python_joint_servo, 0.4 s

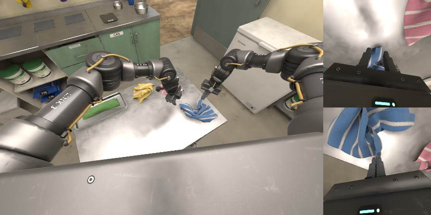R joints 83 44 -113 82 -57 12 -24, 521 -338 902, -8 22 -97, 46 87 15, 2. L joints 80 -14 -109 65 -54 -2 44, 504 -145 920, 6 -29 -96, 81 -55 21, 36. Torso joints 854. Base. Head -7 60. Camera 115 1 1534, 49 -7 -87, -12 -99 1
right.servo_j([1.442, 0.761, -1.971, 1.429, -0.999, 0.202, -0.412])
right.gripper.move(0.002)
left.servo_j([1.402, -0.242, -1.905, 1.129, -0.947, -0.032, 0.769])
left.gripper.move(0.036)
torso.move(0.854)
base.move(0.000, 0.000, 0.000)
head.move(-0.122, 1.050)

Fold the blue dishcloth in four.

right.servo_j([1.436, 0.766, -1.959, 1.427, -1.005, 0.206, -0.369])
right.gripper.move(0.000)
left.servo_j([1.362, -0.315, -1.931, 0.991, -0.923, 0.001, 0.722])
